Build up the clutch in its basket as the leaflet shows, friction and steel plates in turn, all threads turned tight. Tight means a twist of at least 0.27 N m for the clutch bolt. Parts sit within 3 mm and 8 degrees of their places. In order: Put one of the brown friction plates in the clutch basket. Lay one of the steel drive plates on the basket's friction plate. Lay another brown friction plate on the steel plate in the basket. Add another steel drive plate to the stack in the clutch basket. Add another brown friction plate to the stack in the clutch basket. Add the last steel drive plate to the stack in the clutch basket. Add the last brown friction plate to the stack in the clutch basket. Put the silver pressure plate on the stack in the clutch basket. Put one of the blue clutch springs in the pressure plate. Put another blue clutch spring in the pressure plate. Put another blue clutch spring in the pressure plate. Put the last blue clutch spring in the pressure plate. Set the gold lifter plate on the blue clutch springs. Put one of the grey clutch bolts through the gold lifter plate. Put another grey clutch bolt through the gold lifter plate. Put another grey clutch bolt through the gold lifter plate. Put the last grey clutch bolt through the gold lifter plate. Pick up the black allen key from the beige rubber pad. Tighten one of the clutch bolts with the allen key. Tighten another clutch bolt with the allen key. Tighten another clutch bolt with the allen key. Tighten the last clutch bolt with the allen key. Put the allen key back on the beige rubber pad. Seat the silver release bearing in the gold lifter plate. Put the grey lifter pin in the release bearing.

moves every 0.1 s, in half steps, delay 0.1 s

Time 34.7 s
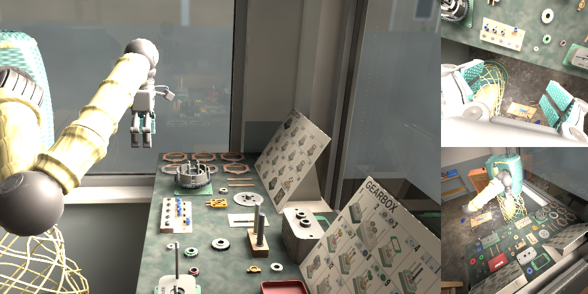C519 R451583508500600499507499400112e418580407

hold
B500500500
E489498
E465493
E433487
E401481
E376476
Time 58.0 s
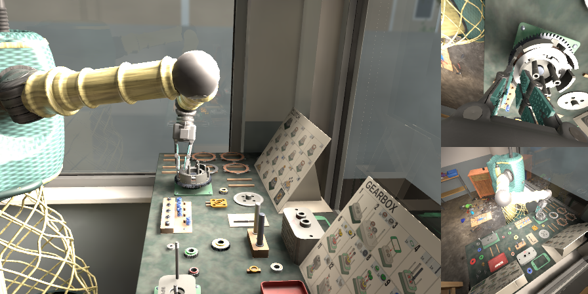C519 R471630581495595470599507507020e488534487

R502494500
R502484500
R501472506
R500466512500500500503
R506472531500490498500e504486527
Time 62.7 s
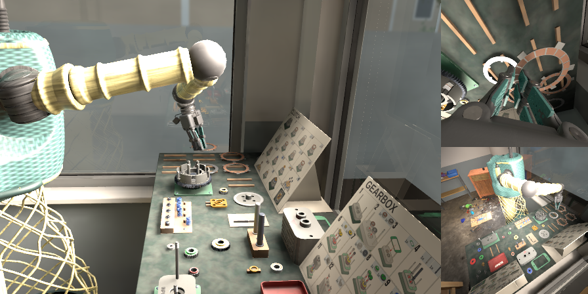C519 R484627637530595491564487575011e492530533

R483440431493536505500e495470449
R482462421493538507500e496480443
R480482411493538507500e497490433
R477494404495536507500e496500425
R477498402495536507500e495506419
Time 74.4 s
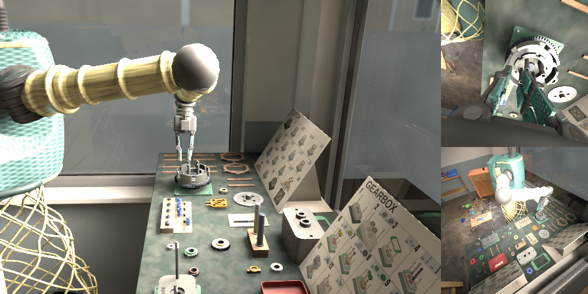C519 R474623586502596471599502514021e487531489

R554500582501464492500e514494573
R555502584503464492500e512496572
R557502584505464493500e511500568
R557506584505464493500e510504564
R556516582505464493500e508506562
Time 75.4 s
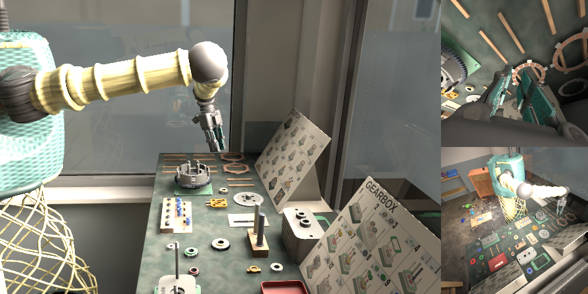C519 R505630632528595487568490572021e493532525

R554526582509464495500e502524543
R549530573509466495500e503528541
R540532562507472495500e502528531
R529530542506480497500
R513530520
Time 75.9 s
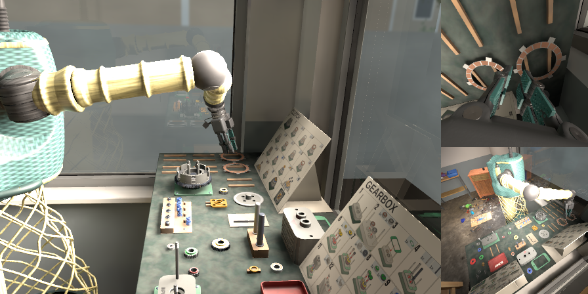C519 R517638651533594501544484588021e494539538

R503522504
hold
hold
R500500500
hold
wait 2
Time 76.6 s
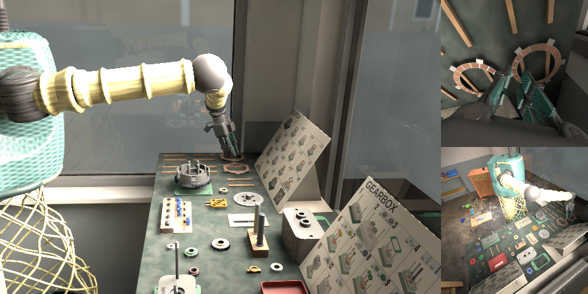C519 R519642653533594503542483589021e494542540

R500512498
R500522498
R500526498e502516500
R500522500e502516502
R500514500e501512504
hold
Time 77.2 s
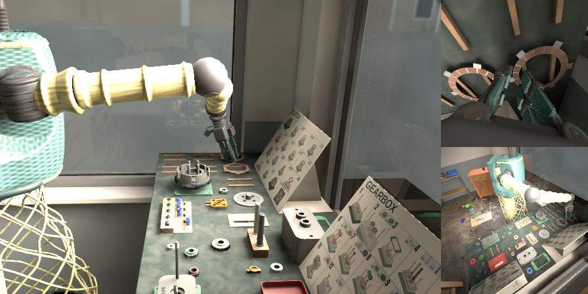C519 R519647652533594503542483589021e494545541

hold
hold
R500500500500500500486
hold
hold
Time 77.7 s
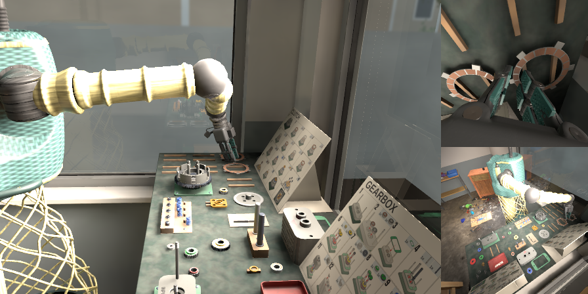C519 R519648652533594503542483589016e494545541

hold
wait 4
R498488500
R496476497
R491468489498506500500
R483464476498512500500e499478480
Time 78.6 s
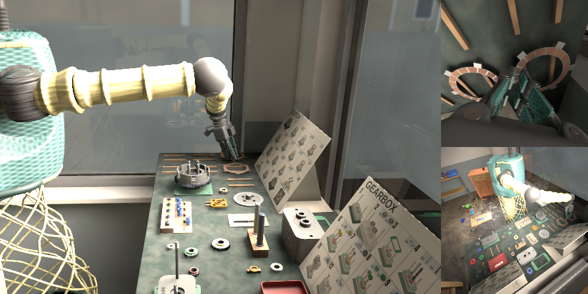C519 R519645652534594503542483589011e494544540

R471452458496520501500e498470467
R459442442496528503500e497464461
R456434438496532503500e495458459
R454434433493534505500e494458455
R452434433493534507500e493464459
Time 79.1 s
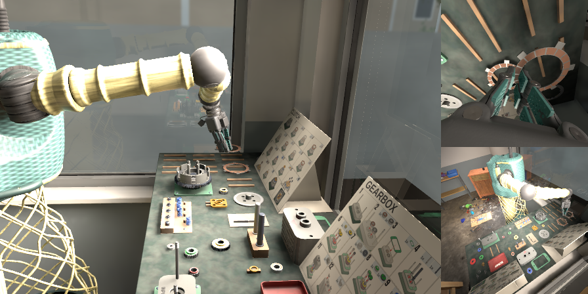C519 R510631639532594494560485579011e493535531

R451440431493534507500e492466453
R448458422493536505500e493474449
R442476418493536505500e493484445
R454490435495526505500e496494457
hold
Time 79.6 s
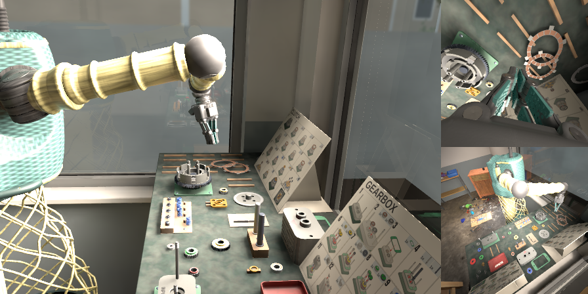C519 R496618619524595481582491556004e491527516

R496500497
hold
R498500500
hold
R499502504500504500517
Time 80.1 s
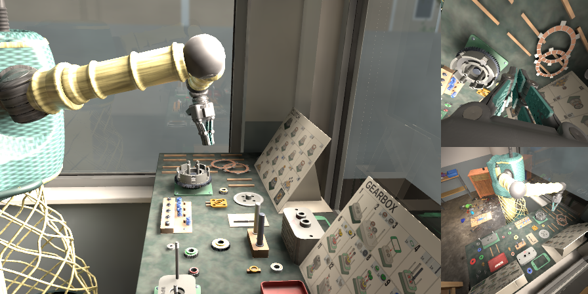C519 R493618615521595478585493552004e491526514

R502508514500510498500
R503514525501518496500
R504520533503528494500
R505522537503534494500e506516547
R505524539501534494500e505518551
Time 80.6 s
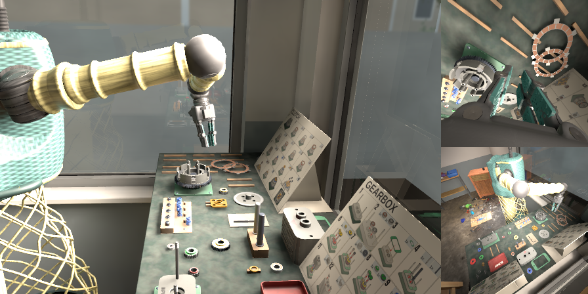C519 R494621620520595477592490539021e492527520

R505524539501534492500e503514553
R503524539501534492500e501514553
R503524539501532492500e501516553
R505526539501532494500
R505524539501534494500
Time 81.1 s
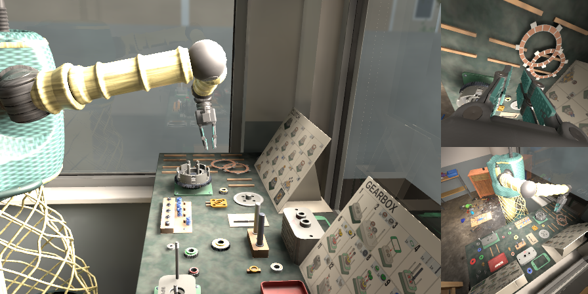C519 R496628631517594471598484507021e493532535

R503526537499534492500
R502530531499530494500e498526542
R503536525501522496500
R502538516501512496500
R501530508
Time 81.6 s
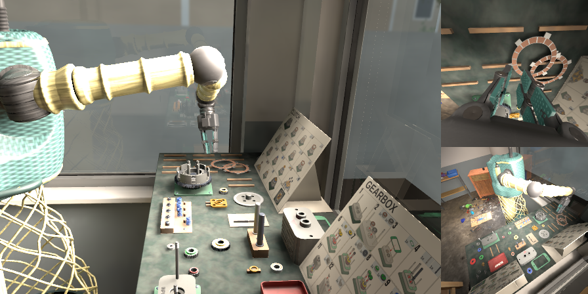C519 R497636640513593466596479479021e492538548

R498518502
R498512500
R500508500
hold
R500500500
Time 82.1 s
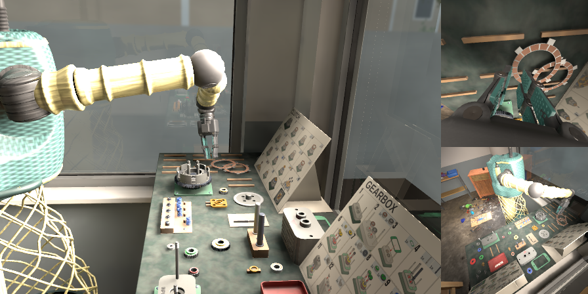C519 R497642641513593466595478477021e492540551

hold
hold
hold
hold
R498512500e502514498
R498524498500502498500
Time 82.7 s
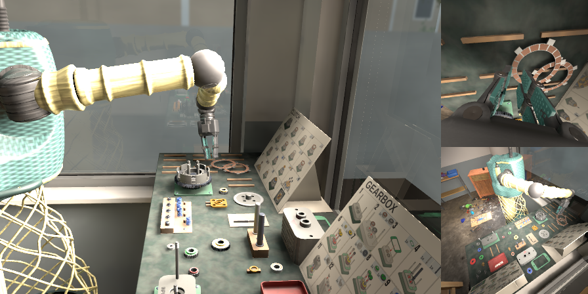C519 R497642641513593466595478477021e492540550

R498528498
R498522500
R498514502
hold
R500500500
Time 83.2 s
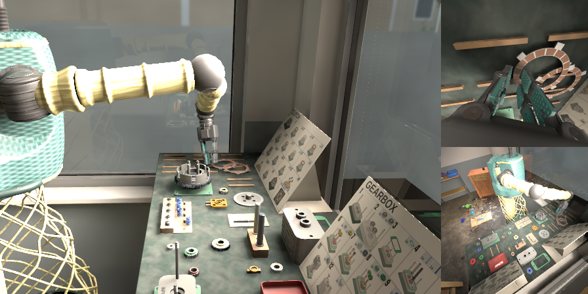C519 R497648641514593466595477477021e492543551

R500500500502500500486
hold
hold
hold
hold
hold
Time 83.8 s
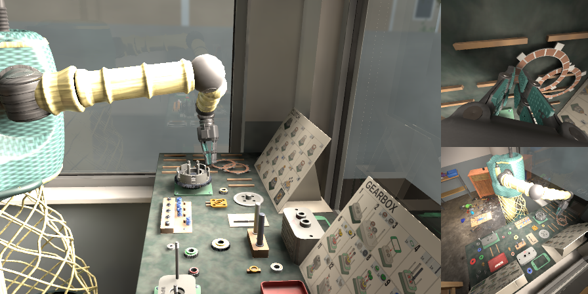C519 R497648641514593467595478476011e492543551

R500488500
R498476498
R495460491500498502500e501480480
R490446483499494504500e502476468
R486430472501492506500e502466454
R485418464501490508500e500454443
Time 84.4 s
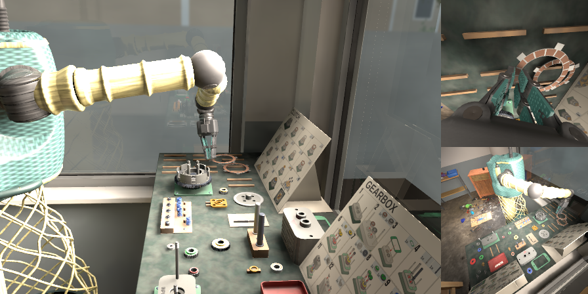C519 R496640639513594467595479479011e492539547

R481414459501488510500e498456439
R476420452501490510500e497460435
R470444437499490510500e498472427
R466468423499488510500e499486419
R461486414499488510500e498494413
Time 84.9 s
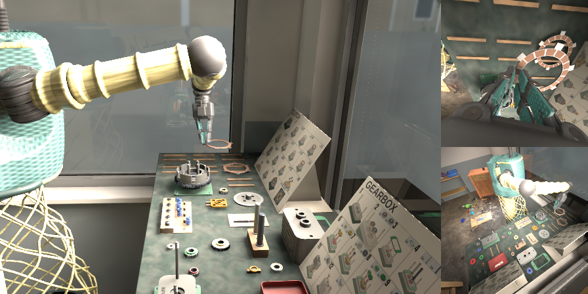C519 R490620625509595470598487488011e492528528

R458496410501490510500e494500408
R456500409499490510500e492504408
R456500407499490510500e490510410
R458500408499488510500e486512407
R460502410499488510500e483514413
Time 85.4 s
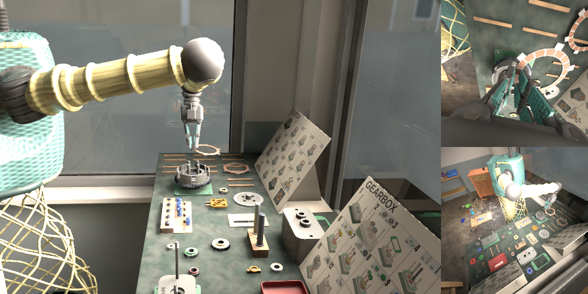C519 R478618601505596471600495499011e490528503

R462510420497490510500e484516423
R468516435497492508500e486516440
R481520463
R492520485
R496516497
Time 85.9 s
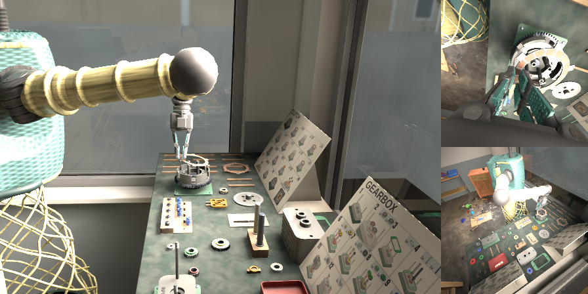C519 R470621582501596471600502508011e486532484

R498506500
hold
hold
hold
R500500502
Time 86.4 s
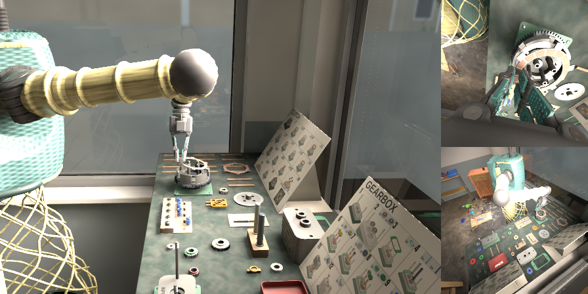C519 R469623581500596471600502508011e486533484

hold
R500506500502500500500
R502514500502500498500
R502524502
R500528502
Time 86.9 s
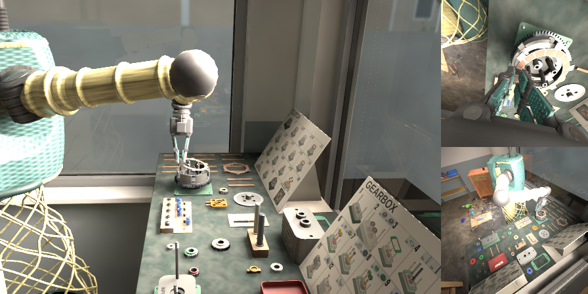C519 R470625581501596471600502508011e487534484

R498524502
R498516500e503512496
hold
R498502500
hold
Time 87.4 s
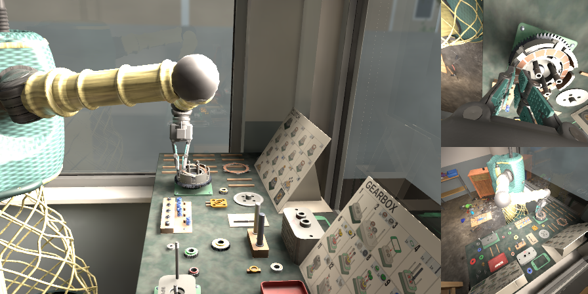C519 R470630581501596472600501508011e487536485

hold
R500498500500500500510
R500498500500500500507
hold
hold
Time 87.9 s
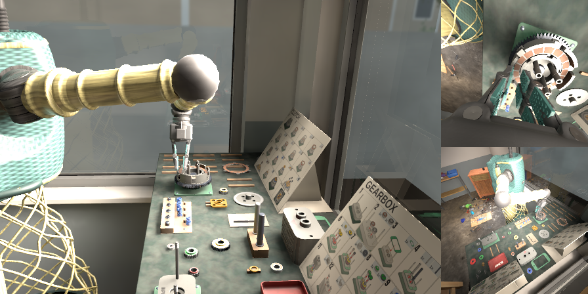C519 R470630581501596471600501508019e487536485

R498498502
R498488500
R500476502500500500503
R505468509
R512466518
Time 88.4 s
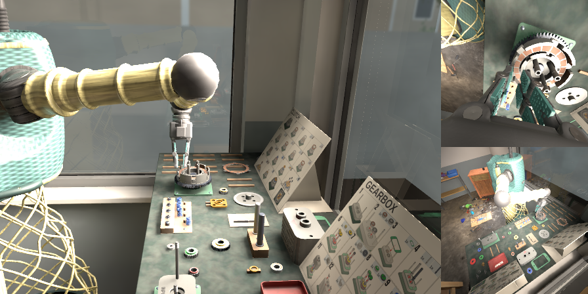C519 R470627581501596472600501508021e487535485

R529478540502502500500e507490525
R544490560502504500500e514498546
R554500576502504500500e518498563
R560502583502504498500e517498569
R561502585504504499500e515500571
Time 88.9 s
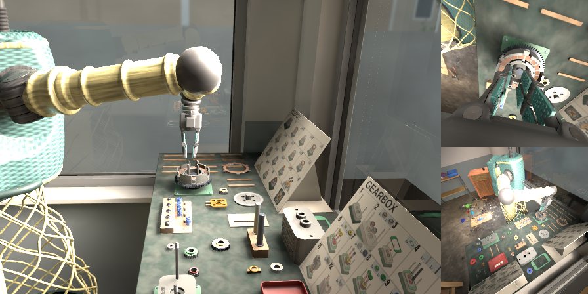C519 R479623594500596473600502505021e489532495

R562504583504506499500e513502570
R564510581e513510572
R566514579504504499500e511514572
R566518579504504497500e509516572
R566520579504504497500e506518575
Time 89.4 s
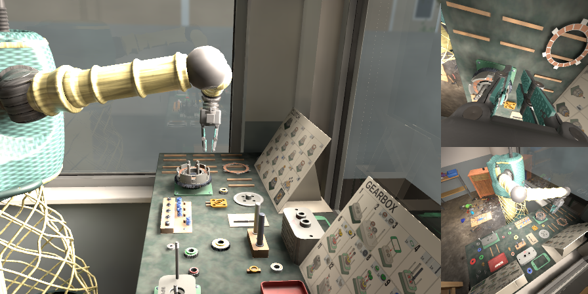C519 R499625619498597475600502500021e494535520

R566520579504504499500e504522577
R566520577504504499500e502524577
R566520577504504497500e498522576
R566520577e495526582
R567520576503504496500e493532584
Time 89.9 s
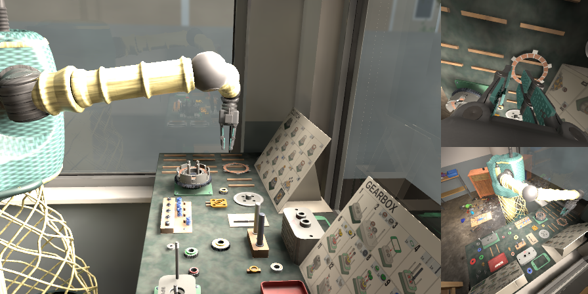C519 R515630638498598478600502496021e494540538

R569522572504504497500e491534584
R569522558e488532573
R567520543503502496500e487530565
R569520529e487532555
R570520521e487534555
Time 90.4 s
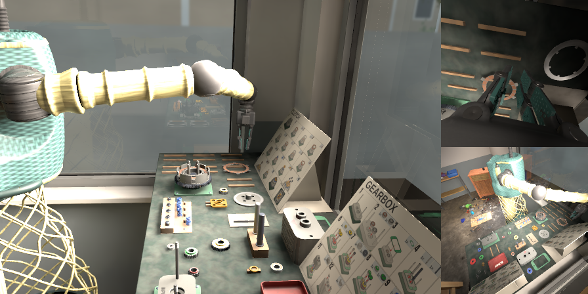C519 R534635656497598480600501493021e491549560

R565526515e485534550
R555528509e486532545
R534526505e492530527
R514520502e496516512
R504514499e500506502
